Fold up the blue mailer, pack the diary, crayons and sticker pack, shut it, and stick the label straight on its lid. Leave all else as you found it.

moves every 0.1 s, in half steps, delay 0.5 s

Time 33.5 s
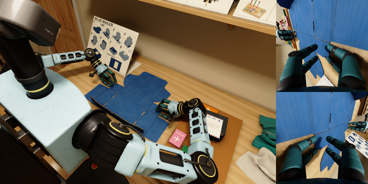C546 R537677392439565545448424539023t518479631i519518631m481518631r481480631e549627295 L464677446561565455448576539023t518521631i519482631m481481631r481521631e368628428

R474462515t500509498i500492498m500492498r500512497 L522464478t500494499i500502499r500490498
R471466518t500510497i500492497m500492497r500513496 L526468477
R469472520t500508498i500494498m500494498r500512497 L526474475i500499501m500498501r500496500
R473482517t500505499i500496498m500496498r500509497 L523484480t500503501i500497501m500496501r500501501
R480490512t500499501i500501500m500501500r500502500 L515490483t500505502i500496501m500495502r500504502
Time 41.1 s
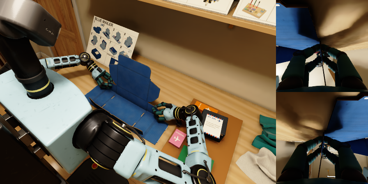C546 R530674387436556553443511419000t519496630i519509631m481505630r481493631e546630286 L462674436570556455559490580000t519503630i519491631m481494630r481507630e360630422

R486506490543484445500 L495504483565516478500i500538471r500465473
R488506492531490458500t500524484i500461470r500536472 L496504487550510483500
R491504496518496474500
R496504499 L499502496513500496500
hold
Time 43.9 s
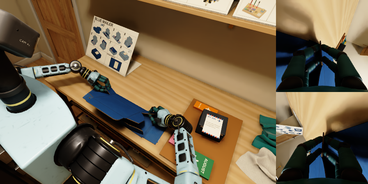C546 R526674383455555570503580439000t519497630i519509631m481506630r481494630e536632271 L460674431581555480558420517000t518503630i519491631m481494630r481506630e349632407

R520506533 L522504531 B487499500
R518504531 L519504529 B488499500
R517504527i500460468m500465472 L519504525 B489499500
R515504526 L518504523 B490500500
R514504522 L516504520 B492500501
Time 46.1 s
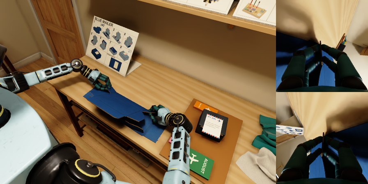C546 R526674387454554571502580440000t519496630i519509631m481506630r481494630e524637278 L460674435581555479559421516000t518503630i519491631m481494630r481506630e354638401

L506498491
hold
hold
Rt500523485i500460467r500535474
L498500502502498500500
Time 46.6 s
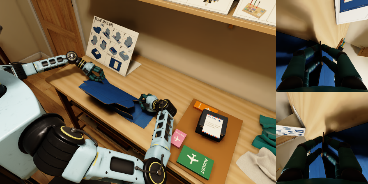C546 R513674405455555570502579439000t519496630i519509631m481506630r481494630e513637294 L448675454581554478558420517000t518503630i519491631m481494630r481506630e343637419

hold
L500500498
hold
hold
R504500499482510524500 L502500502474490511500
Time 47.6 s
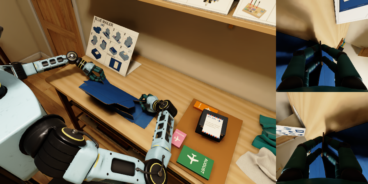C546 R514674405455555571502580439000t519496630i519509631m481506630r481494630e513637294 L449674454581555478558420516000t518503630i519491631m481494630r481506630e343638419

R500500502442550561500 L504498499423450536500i501540467m501536471r501467476
R494498499445558555500 L501496494431440537500
R484496493451570543500 L499496484445430532500
R478494490459578532500 L495494474458422528500
R469496485471582519500 L496494466473418521500
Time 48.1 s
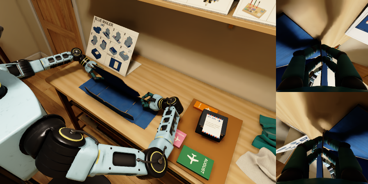C546 R516675406443554561456543421000t519496630i519509631m481506630r481494630e514635303 L450675456575555463563457564000t518503630i519491631m481494630r481506630e352636423

R463496484483582509500 L497494460486418515500
R463496486490572502500r501534476 L499496460494428509500
R468498494494554501500 L502496467497446505500
R492500499495514505500 L503498491492486503500i501538468m501536471r501467477
R514502508494474511500 L503500516488528502500
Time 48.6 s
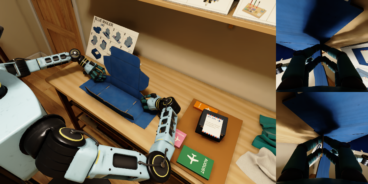C546 R515674405454559567416496446000t519496630i519508631m481506630r481494630e515633298 L450674454577558476528503596000t518503630i519491631m481494630r481506630e348634423

R531504515495442515500 L504502536486558499500
R534504520499428518500 L507502539483570495500
R523502514503444516500 L507502527487556494500
hold
hold
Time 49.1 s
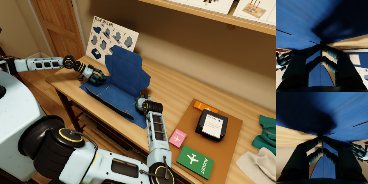C546 R511673404481563575402492482000t518496631i519508631m481507630r481494630e518628287 L449674449578563503489508599000t518504630i519492630m481493630r481506630e336629422

R496498499500496500500m500464471
L501498496500502500500
hold
L502498498
hold
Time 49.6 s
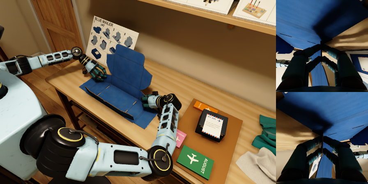C546 R516674406449560561417482448000t518496630i519508631m481507630r481494630e517631301 L450674455573561469526517595000t518504630i519492630m481493630r481506630e350631425

Rt500513493i500477486m500479488r500519490 L499498496500502498500t500488494i500523487m500521488r501482491
Rt500501500i500501500m500500499r500501500 Lt500499500i500499500m500501500r500500499
R498498498t500498500i500502500m500502500r500498500 L498496498t500502500i500498500m500498500r500502500
R499496496t500496500i500503500m500504500r500496500 Lt500504500i500496500m500496500r500504500
R501496496t500488500i500509500m500510500r500490500 L496494501t500513500i500491500m500490500r500510500
R503492493t500483499i500513499m500514500r500485499 L492492501t500526500i500478500m500477500r500524500
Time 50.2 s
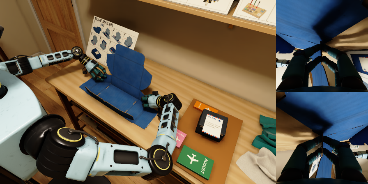C546 R516674406448561560417482447000t519496630i519508631m481507630r481494630e517631302 L450674455573561468527518595000t518504630i519492630m481493630r481506630e351631425

R508488488t500488500i500509500m500509501r500489500 L484488503t500532500i500469500m500468500r500532500
R513482481t500495500i500504500r500494500 L479482506t500525500i500477500m500475500
R520474474 L470474512r500515500
R526468467 L460468515
R509448462492494489500 L457472512502504502500
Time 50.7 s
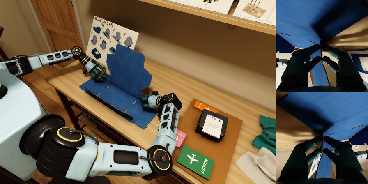C546 R516674406448561560417482447007t519490631i519513631m481512630r481489631e517630302 L450674455573560467528518594007t518510631i519486631m481488631r481511631e351631425

R474420458479482471500 L461488499506512501500
R441406464467472455500 L467502486513520502500
R420412472459468444500 L470514481514524501500
R411436490455468441500 L472516479514526501500
R408464509454466437500 L472518479515526503500
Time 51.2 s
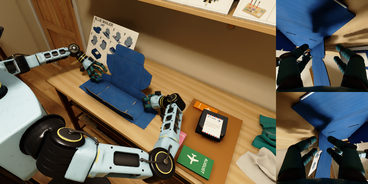C546 R519670402448561560417482447027t519479631i519522631m481521631r481479631e518628298 L445670457573560467528518594068t518543631i519458632m481458631r481542631e347629426

R403490528454466437500 L471518477515524503500
R395506539454466437500 L471518477515524503500
R387518551461472444500 L471518477514526501500
R382528564472478458500 L471516477514526501500
R401530559483486475500 L476514480513522502500
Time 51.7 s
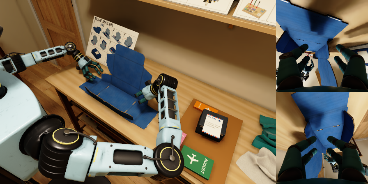C546 R509654395461585537424493436027t519479631i519521631m481521631r481479631e523617300 L438670455568564463539511591069t518543631i519457631m481457631r481543631e343628425

R437520536
L494502491
R492502501
hold
hold
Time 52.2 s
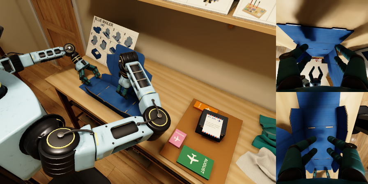C546 R488656404495600503438499422027t519479631i519521631m481521631r481479631e515612330 L432674451560569459555502583069t518543631i519457631m481457631r481543631e341627425

hold
hold
hold
hold
R502500498
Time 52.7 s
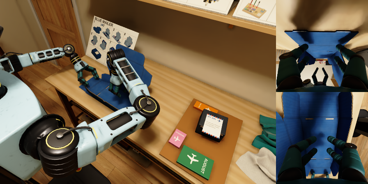C546 R481659408500600499440500420027t519479631i519521631m481521631r481479631e509612338 L430675449557571458560500580069t518543631i519457631m481457631r481543631e340627424

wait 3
Lt500503500i500497500m500497500r500503500
Lt500516499i500483499m500483499r500517499
Lt500534493i500465493m500465493r500535493
Lt500541486i500456484m500456484r500543485
Lt500533484i500464482m500465483r500537482
Lt500519487i500478486m500478486
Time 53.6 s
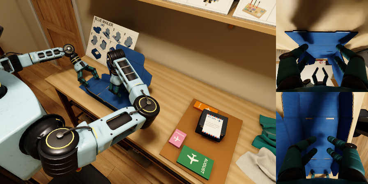C546 R480659409500600499440500420027t519479631i519521631m481521631r481479631e509612338 L430675449557571458560500580069t518543631i519457631m481457631r481543631e340627424

Lr500510492
hold
hold
R498536500502502500500 L504504497
R495574505 L507508495
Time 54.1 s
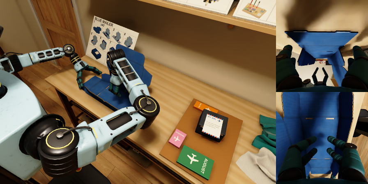C546 R480659409500600500440500420027t519479631i519521631m481521631r481479631e509612338 L430675449557571458560500580112t518581622i519421624m481421623r481579624e340627424

R495600505 L514514489
R498602502 L523516482
R500584498 L528514475
R501558496 L533512470
R499532496 L537508469
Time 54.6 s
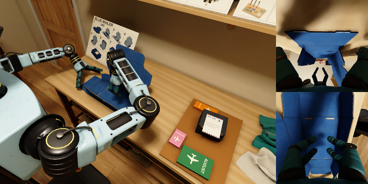C546 R480660409500600500440500420027t519479631i519521631m481521631r481479631e509613338 L430675449557571458560500580112t518591615i519405613m481406613r481594613e340627424

L539506469
L541504468
L541504468
Rm500501500 L537502471
L532500476
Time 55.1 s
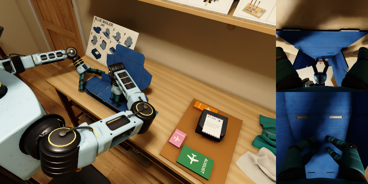C546 R480678410500600500440500420027t519479631i519521631m481521631r481479631e507620338 L434678447557571458560500580112t518591615i519405613m481406613r481594613e342629424

L525496483
Rr500500501 L518492489
Rm500501501 L513494492
hold
Rm500501501 L503498495r500499501
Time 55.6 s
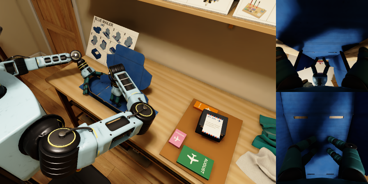C546 R480680409500600500440500420026t519479631i519521631m481520631r481479631e506621338 L442680441557571458560500580112t518591615i519405613m481406613r481595612e347631424

hold
hold
L500500498500500502500
Ri500499501 Lt500487510i500506505m500505505r500494505
Lt500477515i500512510m500509508r500490508
